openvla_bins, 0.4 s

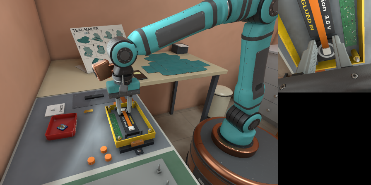R -57 67 590, -1 87 49, -94 16 -30, 28. Base. Camera 395, 2 -87 -49

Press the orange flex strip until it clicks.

135 137 113 128 128 128 64 128 128 128
